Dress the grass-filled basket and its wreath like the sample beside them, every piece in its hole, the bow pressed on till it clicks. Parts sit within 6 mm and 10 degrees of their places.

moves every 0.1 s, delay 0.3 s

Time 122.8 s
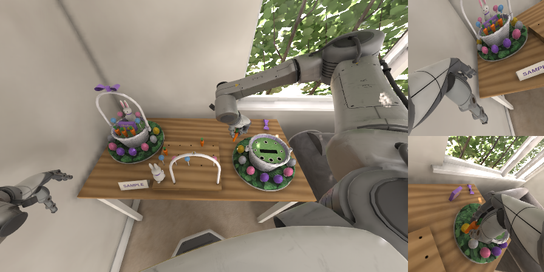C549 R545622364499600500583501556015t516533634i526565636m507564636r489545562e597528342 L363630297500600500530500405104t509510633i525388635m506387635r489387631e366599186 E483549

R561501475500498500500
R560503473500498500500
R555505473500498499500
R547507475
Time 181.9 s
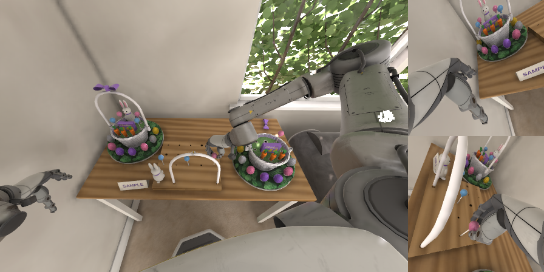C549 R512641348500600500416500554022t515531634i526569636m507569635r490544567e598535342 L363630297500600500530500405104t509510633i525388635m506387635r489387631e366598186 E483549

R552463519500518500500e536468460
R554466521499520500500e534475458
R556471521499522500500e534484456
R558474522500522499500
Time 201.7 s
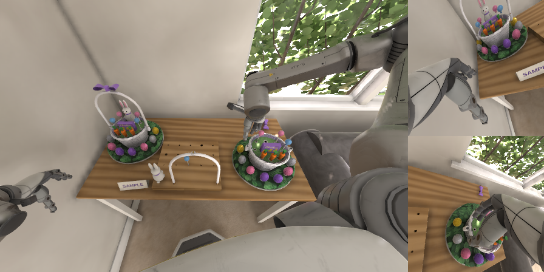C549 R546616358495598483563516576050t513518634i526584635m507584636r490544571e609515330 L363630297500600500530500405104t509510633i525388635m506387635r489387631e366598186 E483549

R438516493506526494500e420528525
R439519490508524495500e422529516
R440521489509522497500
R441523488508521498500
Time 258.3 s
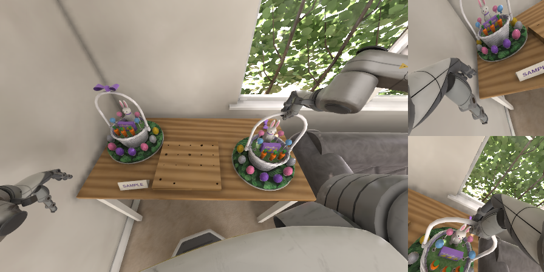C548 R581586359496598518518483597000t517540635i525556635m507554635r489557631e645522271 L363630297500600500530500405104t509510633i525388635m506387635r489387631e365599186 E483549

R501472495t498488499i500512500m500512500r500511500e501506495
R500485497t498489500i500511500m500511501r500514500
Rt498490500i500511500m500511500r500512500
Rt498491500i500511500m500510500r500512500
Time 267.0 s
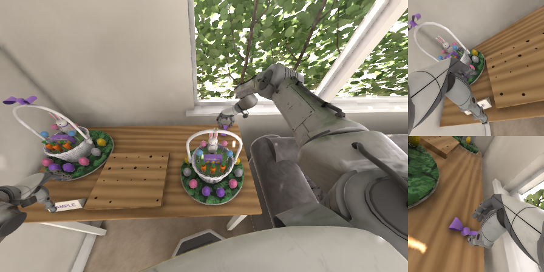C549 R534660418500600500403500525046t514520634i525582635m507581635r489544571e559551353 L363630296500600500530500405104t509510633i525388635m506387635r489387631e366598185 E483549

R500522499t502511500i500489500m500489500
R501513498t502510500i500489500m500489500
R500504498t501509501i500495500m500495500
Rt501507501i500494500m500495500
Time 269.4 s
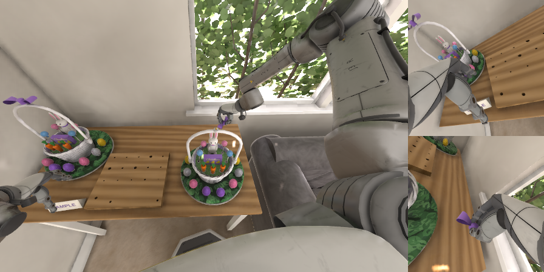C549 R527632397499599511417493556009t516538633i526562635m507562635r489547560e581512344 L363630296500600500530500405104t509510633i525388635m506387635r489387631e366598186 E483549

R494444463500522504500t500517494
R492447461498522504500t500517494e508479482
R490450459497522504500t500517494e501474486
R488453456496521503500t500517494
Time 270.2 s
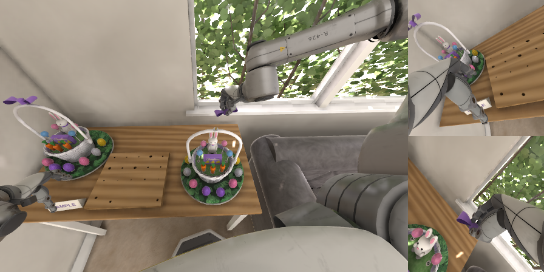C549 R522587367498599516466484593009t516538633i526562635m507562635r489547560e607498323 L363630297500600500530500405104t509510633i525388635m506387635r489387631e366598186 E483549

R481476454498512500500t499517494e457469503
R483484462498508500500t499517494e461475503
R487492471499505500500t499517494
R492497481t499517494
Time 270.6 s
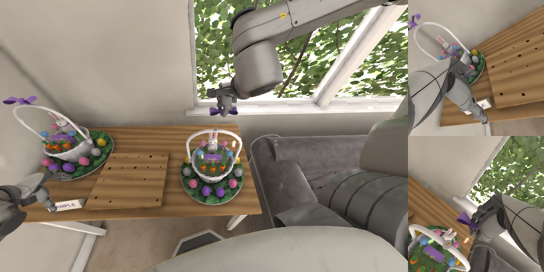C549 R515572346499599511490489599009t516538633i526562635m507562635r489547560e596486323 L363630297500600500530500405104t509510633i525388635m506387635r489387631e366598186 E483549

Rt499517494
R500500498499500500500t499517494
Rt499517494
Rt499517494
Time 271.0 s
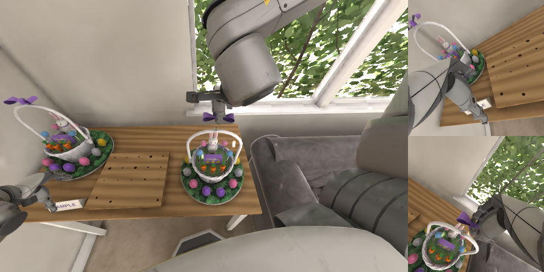C548 R510568333499599511498489599009t516537633i526562635m507562635r489547560e583478323 L363630297500600500530500405104t509510633i525388635m506387635r489387631e366599186 E483549

Rt499517494
Rt499517494i498492498
Rt499517494
Rt499517494
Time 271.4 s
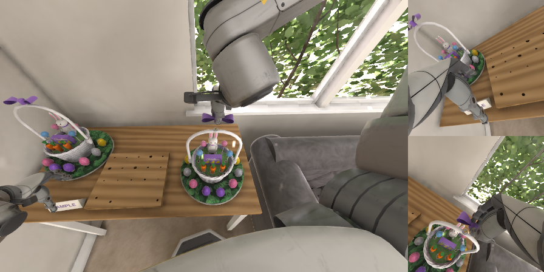C549 R509568333499600510498490599009t516538633i526562635m507562635r489547560e582478323 L363630297500600500530500405104t509510633i525388635m506387635r489387631e366599186 E483549

Rt499517494i499492497
Rt499517494
R501503499500498501500t498517494
R501509498501494502500t498517494
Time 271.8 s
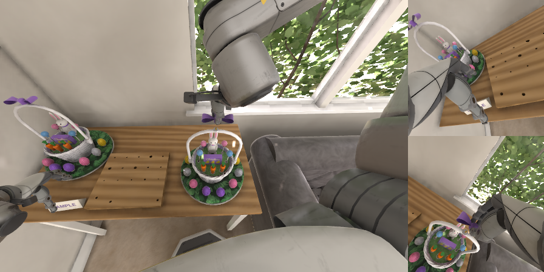C548 R509568333499600510498490600009t516538633i525562635m507562635r489547560e583478323 L363630297500600500530500405104t509510633i525388635m506387635r489387631e366599186 E483549

R501514499502492502500t498517494
R501515500501494502500t498517494
R501511500t498517494
Rt498518494
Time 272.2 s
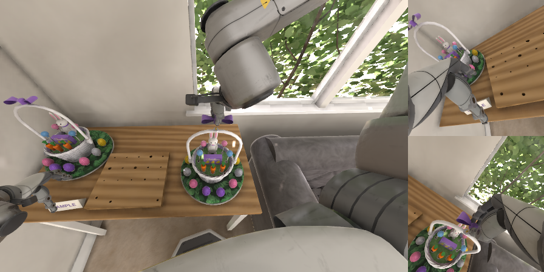C548 R509570333498599510495490599009t516538633i526562635m507562635r489547560e583479324 L363630297500600500530500405104t509510633i525388635m506387635r489387631e366599186 E483549

Rt498518493
Rt498519493
Rt498519493
R502501499t498520493
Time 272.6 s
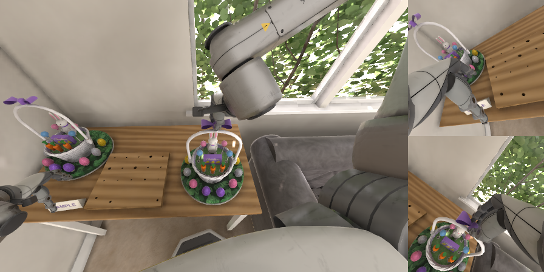C549 R509574333496599511490489599010t516536634i526563635m507563635r489547560e583481326 L363630297500600500530500405104t509510633i525388635m506387635r489387631e366599186 E483549

R502503500t499520493
R502505500t499520493e497500501
R502506501t499520493m499490495e494497499
R502504500t499520493e494495498
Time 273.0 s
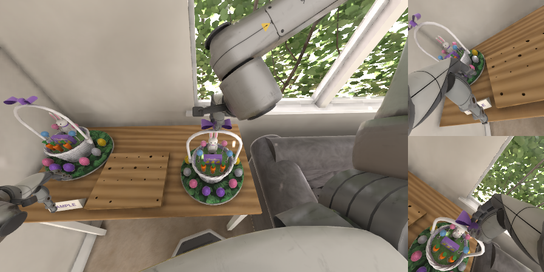C548 R509574333496599511490489599012t516535634i526563636m507564636r489547560e583482327 L363630297500600500530500405104t509510633i525388635m506387635r489387631e366599186 E483549

Rt499520493
R502500499t498520493
Rt498520493
Rt498520493
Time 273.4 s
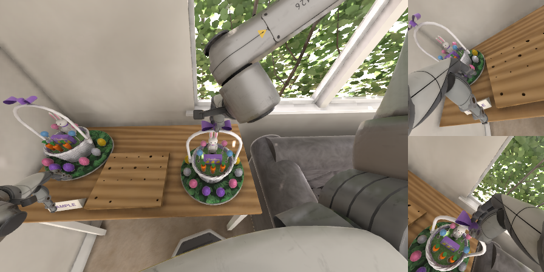C549 R509576334496599511490489599012t516535634i526564636m506564635r489547560e581480326 L363630297500600500530500405104t509510633i525388635m506387635r489387631e366598186 E483549

Rt498520493
Rt498520493
R501500505498501500500t498520493
R501499512494503500500t498520493
R502499517492505501500t498520493
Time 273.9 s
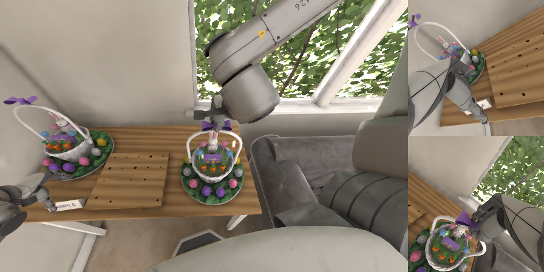C549 R509577334496599511490489599012t516535634i526564636m506564635r489547560e581480326 L363630297500600500530500405104t509510633i525388635m506387635r489387631e366599186 E483549

R502499517493505501500t498520493
R502502511496503501500t498520493
R501505503498501500500t498520493
R501507499t498520493
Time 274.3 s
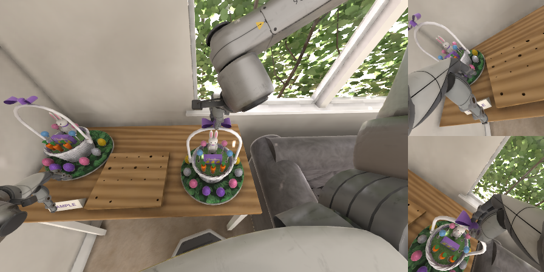C548 R509576338496600504494495600012t516535634i526564636m506564635r489547560e585482326 L363630297500600500530500405104t509510633i525388635m506387635r489387631e366599186 E483549

R501509498t498520493
R502508499t498520493
Rt502520493i498490496
Rt502521493
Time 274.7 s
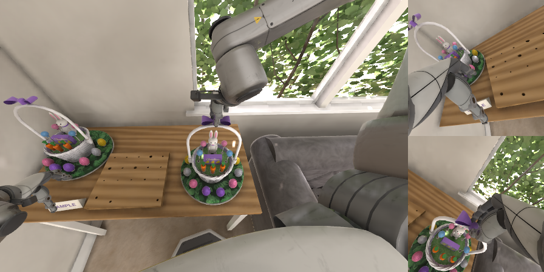C548 R509577341496600501496499600012t516535634i526563635m506564635r489547560e586484327 L363630297500600500530500405104t509510633i525388635m506387635r489387631e366599187 E483549

Rt502521493
Rt502521493i498491497
Rt502521493
Rt502521493
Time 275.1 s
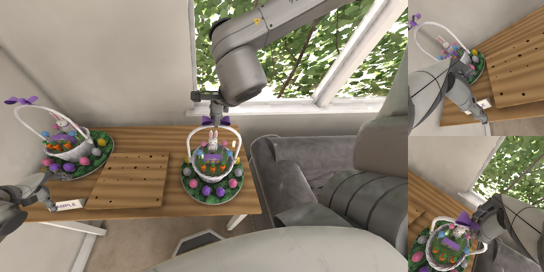C548 R509577341496600501496499600012t516534634i526563635m506563634r489547560e587484328 L363630297500600500530500405104t509510633i525388635m506387635r489387631e366599187 E483549

R502503500t502521493
R502499500t502521493
R502496499t502521493
R502493498t502520494
R502493498t502520493i498490496
Rt502520493
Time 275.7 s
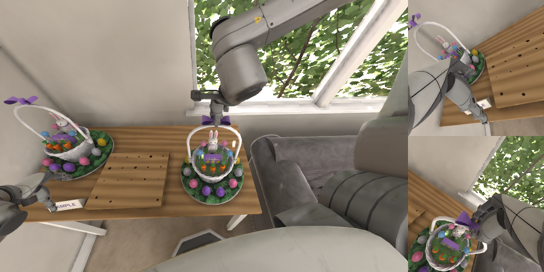C548 R509577341496600500496500600013t516535634i526563635m506564635r489547560e587484327 L363630297500600500530500405104t509510633i525388635m506387635r489387631e366599186 E483549

Rt502520493
Rt502520493
Rt502520493
Rt502520493
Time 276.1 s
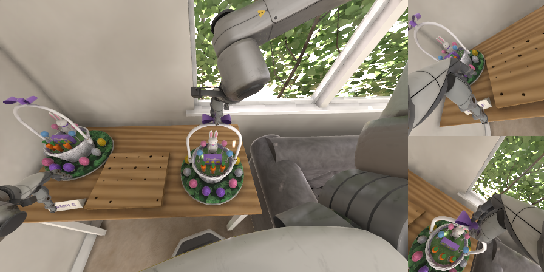C548 R509575341496600500496500600013t516535634i526563635m506564635r489547560e588483326 L363630297500600500530500405104t509510633i525388635m506387635r489387631e366598186 E483549

Rt502520493m500489495
Rt502520493
Rt502520493
R501502499t502520493
R501504499t502520493
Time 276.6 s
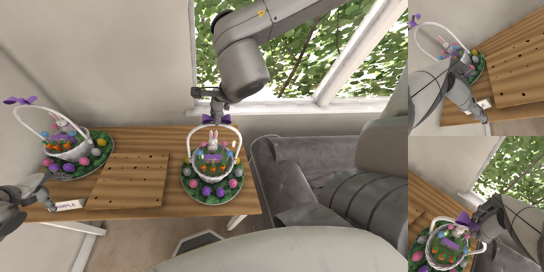C549 R509575341496600500496500600013t516535634i526563635m507564635r489547560e588483326 L363630297500600500530500405104t509510633i525388635m506387635r489387631e366598186 E483549

R501504499t502520493
R501502499t502520493
R501501499t502520493
Rt502520493e498498499
Rt502520493
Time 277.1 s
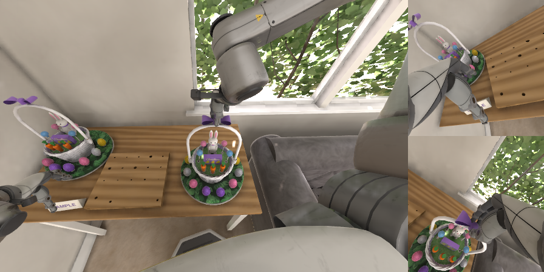C549 R509576341496600500496500600013t516535634i526563635m507564635r489547560e587484326 L363630297500600500530500405104t509510633i525388635m506387635r489387631e366599186 E483549

Rt502520493
Rt502520493
Rt502520493
R502500500t502520493
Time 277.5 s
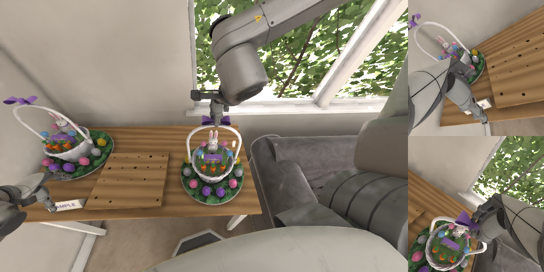C548 R509577341496600500496499600013t516535634i526563635m507564635r489547560e587483326 L363630297500600500530500405104t509510633i525388635m506387635r489387631e366598186 E483549

Rt502520493
Rt502520493
R502501499t503520493
Rt503520493
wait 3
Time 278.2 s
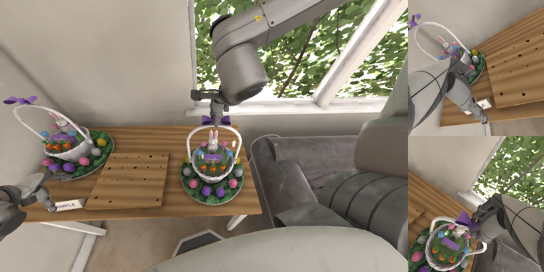C548 R509577341496600500496499600013t516535634i526563635m507564635r489547560e587483326 L363630297500600500530500405104t509510633i525388635m506387635r489387631e366598186 E483549

hold
hold
Rt502511497i498494498m499494497
Rt500501500i500499500m500499500
Rt500499500i500501500m500501500
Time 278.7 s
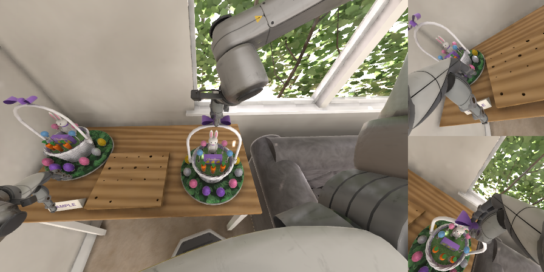C548 R509577341496600500496499600013t516535634i526563635m507564635r489547560e587483326 L363630297500600500530500405104t509510633i525388635m506387635r489387631e366598186 E483549

hold
Rt500500499i500501500m500501500
Rt500499500i500501500m500501500
R502495499t499496500i500505500m500505500
R502488499t499492500i500511500m500511500r500498505
R502482499t498490500i499513500m500512500r500497507
R500478499t498490500i499511500m500511500r500497507
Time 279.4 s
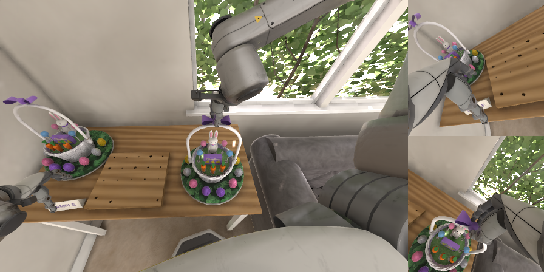C549 R509577341496600500496500600018t516532634i527566635m507566635r489547560e587483326 L363630297500600500530500405104t509510633i525388635m506387635r489387631e366598186 E483549

R493473499t499495500r500499506
R485468499500500499500
R475465499500500498500r500500503e477481495
R468468498500500497500e467479498
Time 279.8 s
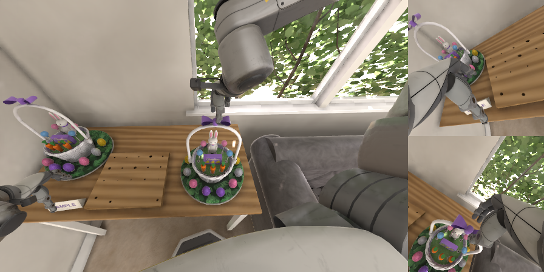C548 R509569341496600500496500600043t514521634i526580635m507580635r489544568e590482323 L363630297500600500530500405104t509510633i525388635m506387635r489387631e366598186 E483549

R466479497e463484502
R471491498500500499500e467492505
R484498499
R496499499500500500500
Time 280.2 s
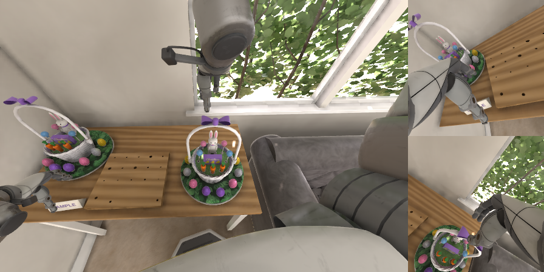C548 R498556340499600500496500600045t514520634i526581635m507581635r489544571e582475321 L363630297500600500530500405104t509510633i525388635m506387635r489387631e366599186 E483549

hold
hold
hold
hold
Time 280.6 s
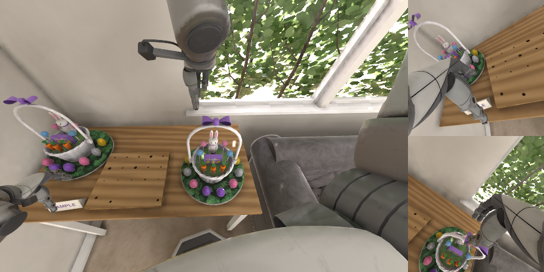C549 R492555340501600500496500600045t514520634i526581635m507581635r489544571e574472322 L364630297500600500530500405104t509510633i525388635m506387635r489387631e366599186 E483549

hold
R501499500
hold
hold
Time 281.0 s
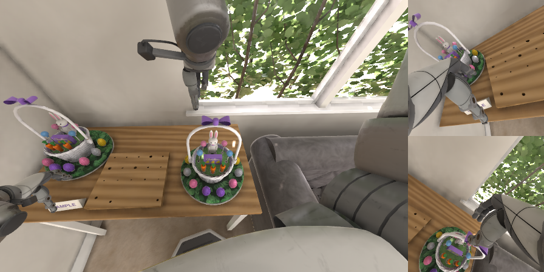C548 R492555340500600500496500600045t514520634i526581635m507581635r489544571e573472322 L363630297500600500530500405104t509510633i525388635m506387635r489387631e366599186 E483549

hold
hold
hold
hold
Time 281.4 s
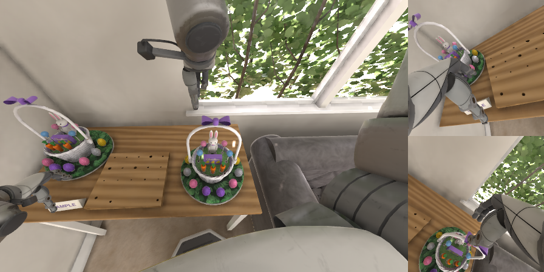C549 R492555340500600500496500600045t514520634i526581635m507581635r489544571e573472322 L363630297500600500530500405104t509510633i525388635m506387635r489387631e366599186 E483549

hold
hold
hold
hold
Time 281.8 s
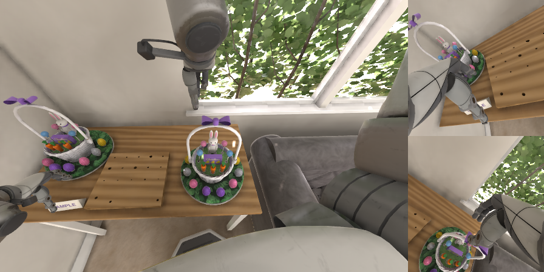C549 R492555340500600500496500600045t514520634i526581635m507581635r489544571e573472322 L363630297500600500530500405104t509510633i525388635m506387635r489387631e366599186 E483549

done
